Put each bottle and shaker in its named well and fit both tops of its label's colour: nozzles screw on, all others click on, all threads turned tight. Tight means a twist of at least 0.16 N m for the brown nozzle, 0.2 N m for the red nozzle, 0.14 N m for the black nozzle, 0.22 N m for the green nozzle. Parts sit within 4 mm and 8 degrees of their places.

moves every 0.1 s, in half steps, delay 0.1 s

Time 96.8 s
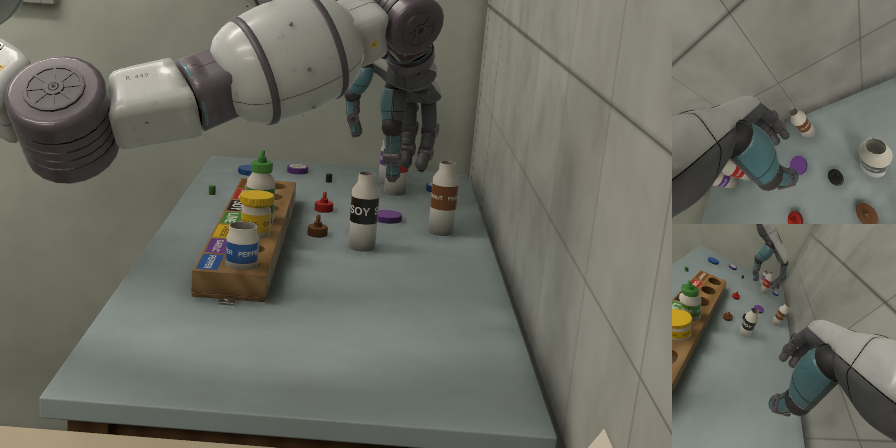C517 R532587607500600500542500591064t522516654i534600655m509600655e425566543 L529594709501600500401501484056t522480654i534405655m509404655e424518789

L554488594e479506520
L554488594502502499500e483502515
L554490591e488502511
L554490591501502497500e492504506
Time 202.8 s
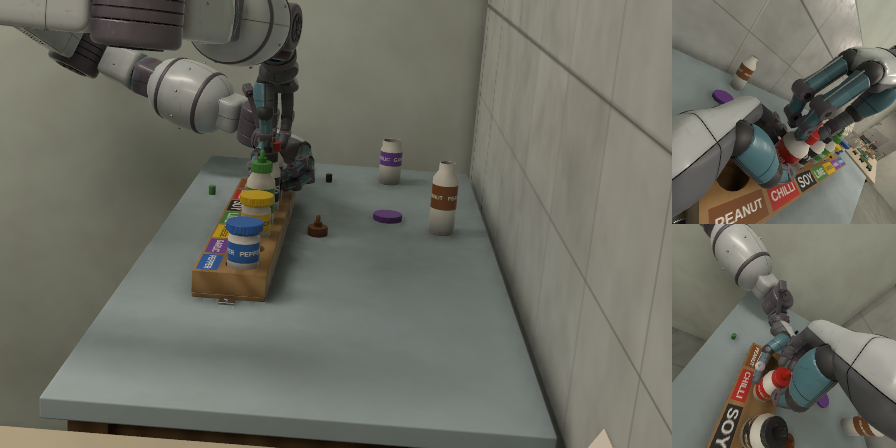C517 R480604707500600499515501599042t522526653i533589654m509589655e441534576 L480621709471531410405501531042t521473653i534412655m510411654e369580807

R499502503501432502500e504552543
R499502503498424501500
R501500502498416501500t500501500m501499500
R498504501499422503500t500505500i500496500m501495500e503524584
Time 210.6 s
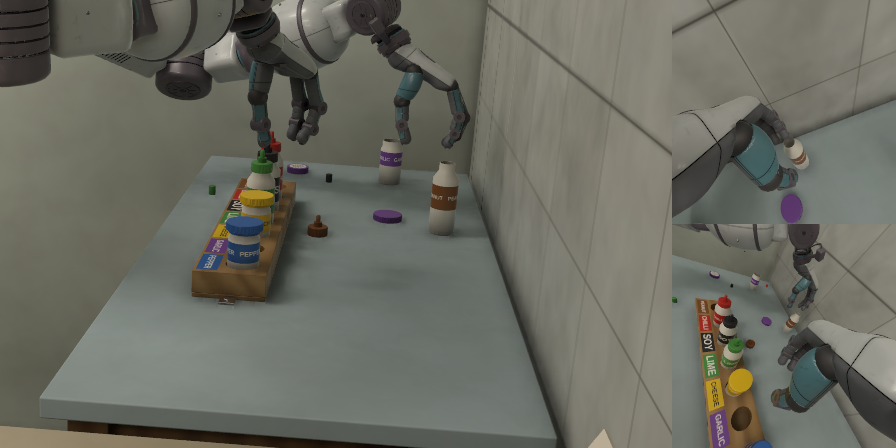C517 R487585636500600501573499569046t521525653i534591654m509591655e414537518 L553596703499599485400499496057t521480653i534403654m509403654e431582768

L542522485525494500500
L518524495515496499500
L504514500
L498504501502500499500
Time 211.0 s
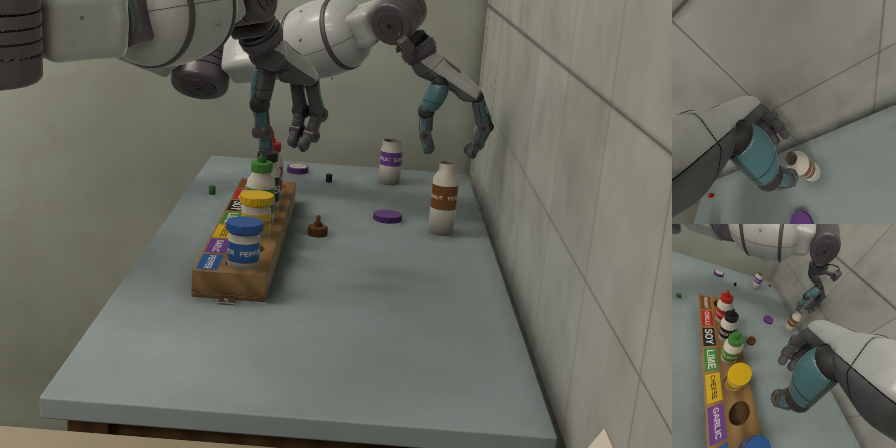C517 R487587634500600501571499570046t521525653i534591654m509591655e412537516 L561599701498600500400498491057t521480653i534403654m509403654e440578756

hold
R500502500
hold
hold
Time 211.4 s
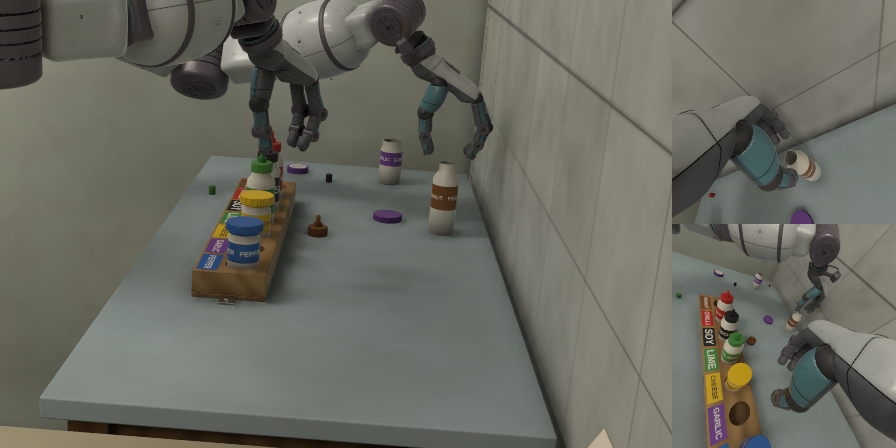C517 R487587634500600500571499570046t521525653i534591654m509591655e412537516 L561599701499600500400499491057t521480653i534403654m509403654e440578755

hold
hold
R500502500
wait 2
L500522500499500498500
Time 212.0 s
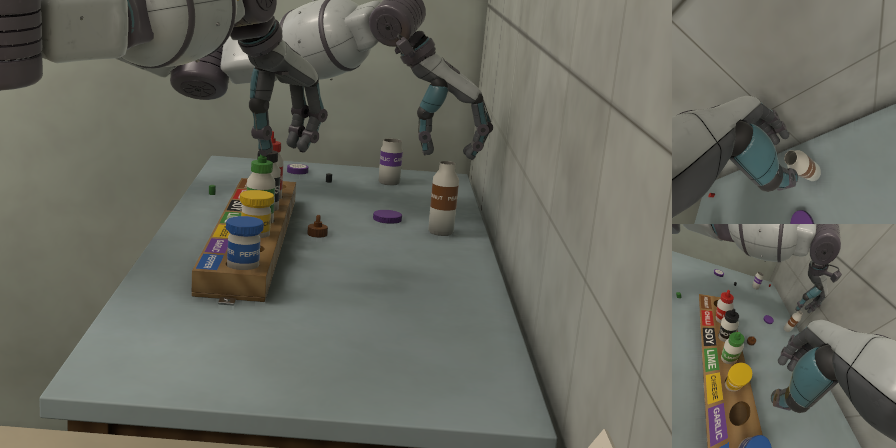C517 R487587634500600500571499570046t521525653i534591654m509591655e412537516 L561599701499600500400499491057t521480653i534403654m509403654e440578756

L497546499
L497564499501500497500
L498566501
L500554500e487516505
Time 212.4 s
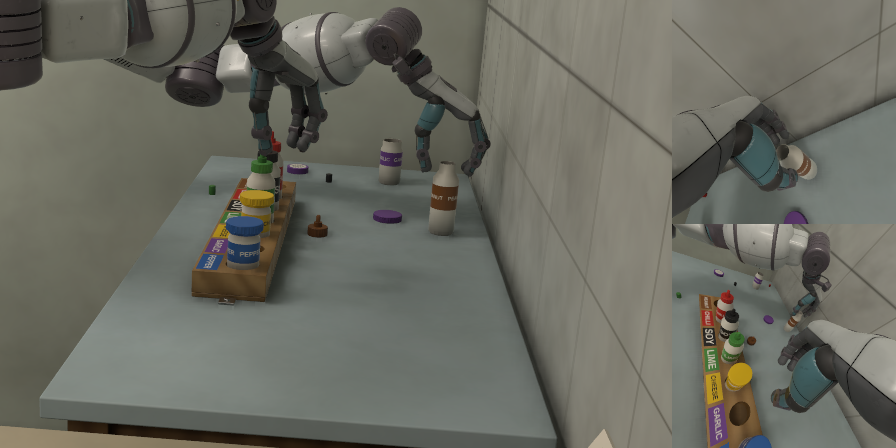C517 R487587634500600500571499570046t521525653i534591654m509591655e412537516 L561609701500600501400500491057t521480653i534403654m509403654e438582756

L500536500
L500514500
hold
hold
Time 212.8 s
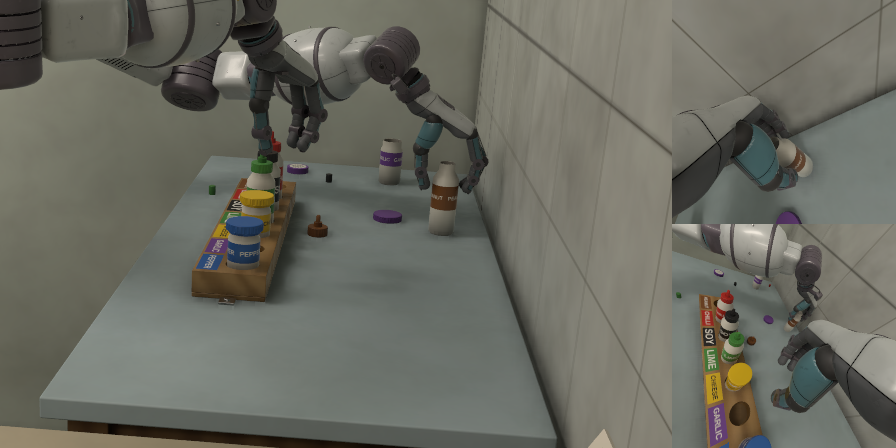C517 R487587634500600500571499570046t521525653i534591654m509591655e412537516 L561615701501600501400501491057t521480653i534403654m509403654e436585756

Lt500498500i500501500m500501500
L500502500t500495500i500505500m500505500
Lt500492500i500508500m500508500
Lt500489500i500511500m500510500
Lt500499500i500500501m499500500
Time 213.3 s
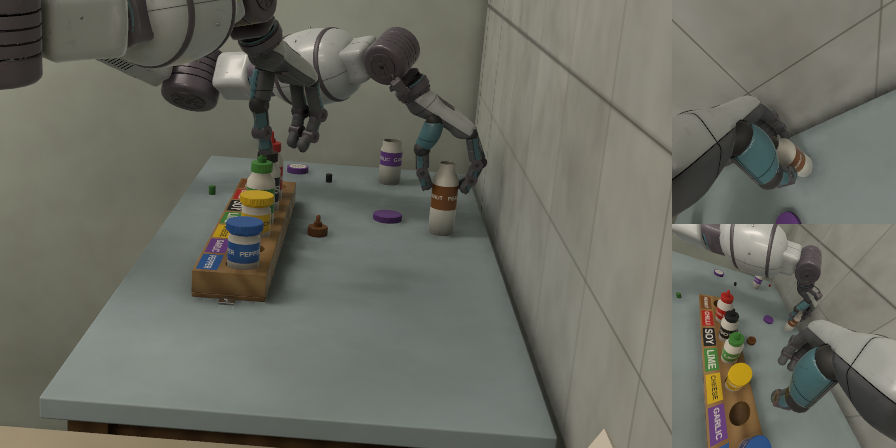C517 R487587634500600500571499570046t521525653i534591654m509591655e412537516 L561616701501600501400501491049t521477653i534408654m509407654e436585756

Lt500496500i500501500m500501500
Lt501490498i499503499m500503499
Lt501487497i499506498m500506498
L498498501
L496484502t501487498i499508499m500508499
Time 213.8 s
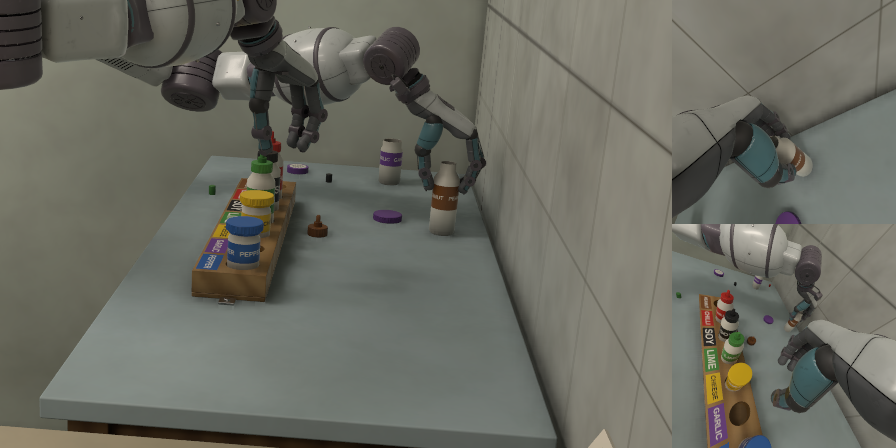C517 R487587634500600500571499570046t521525653i534591654m509591655e412537516 L561616701501600501400501491041t522471653i533411654m509410654e436585756

L491470505m500507499
L472466510
L447472519
L424478526
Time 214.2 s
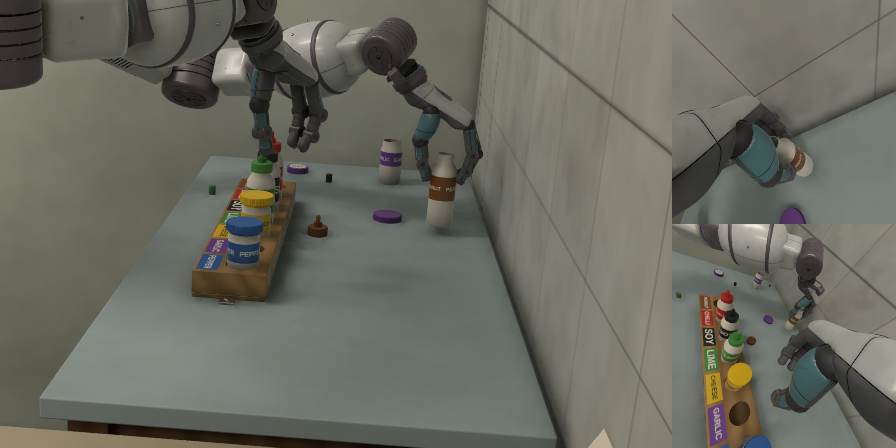C517 R487587634500600501571499570046t521525653i534591654m509591655e412537516 L558611702501600501400501491040t521472653i533411655m509411654e435584759

L411482533
L403486535e441490581
L401486536
L403486535
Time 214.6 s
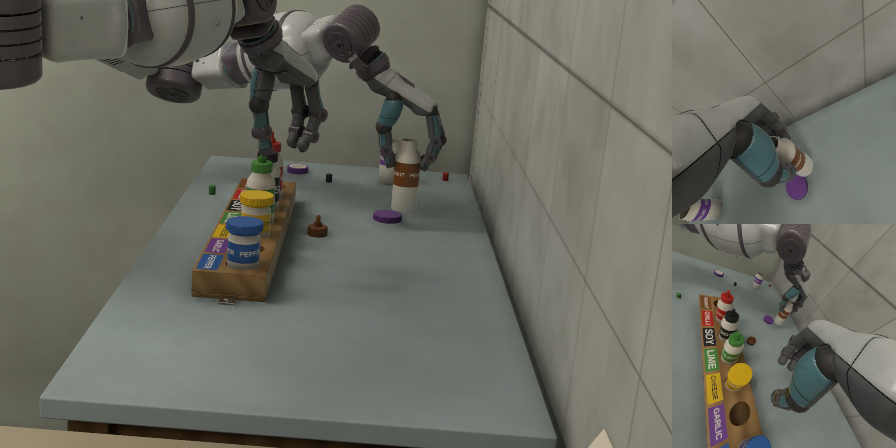C517 R487587634500600501571499570046t521525653i534591654m509591655e412537516 L540607708502600501400502491040t521472653i533412655m509411654e424584773

L403488535
L403486535
L401486536
L401486536e431446575
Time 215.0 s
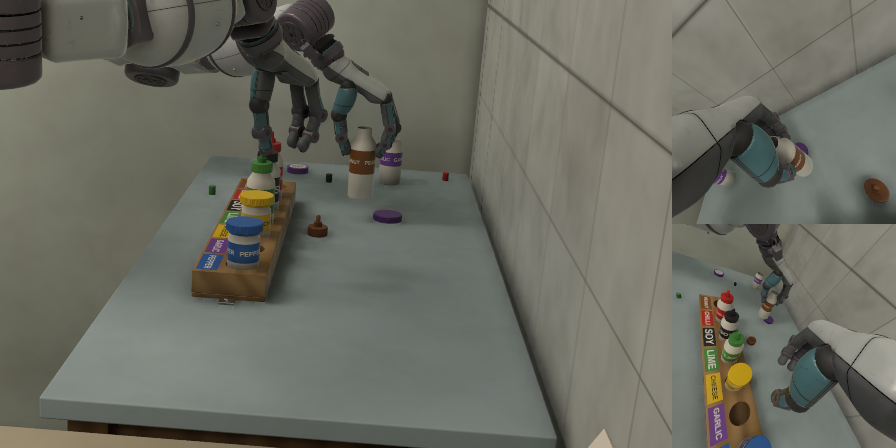C517 R487587634500600501571499570046t521525653i534591654m509591655e412537516 L519604715502600501400502491040t521472653i533412655m509411654e410579789

L403484535
L403486535
L405486534
L411490533
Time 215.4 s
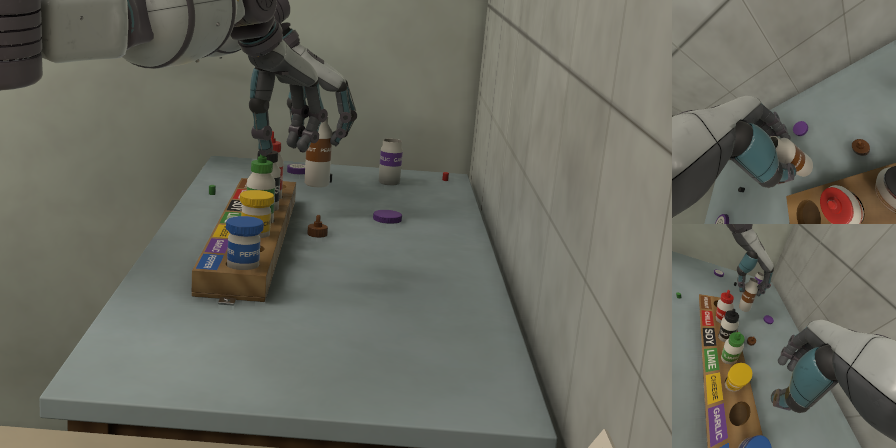C517 R487587634500600501571499570046t521525653i534591654m509591655e412537516 L498601721502600501400502491040t521472653i533412655m509411654e394566804

L423496529
L445508520
L467516510
L487514505
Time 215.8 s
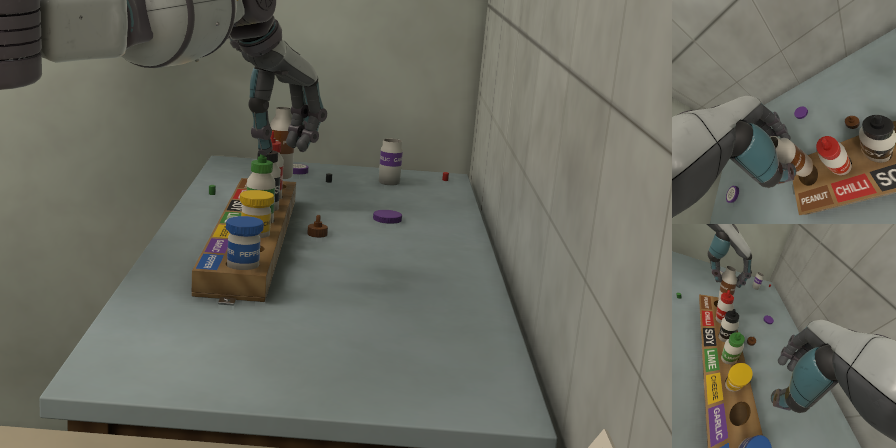C517 R487587634501600501571499570046t521525653i534591654m509591655e412537516 L482601727502600501400502492040t521472653i533412655m509411654e381545814

hold
hold
L500500500
hold
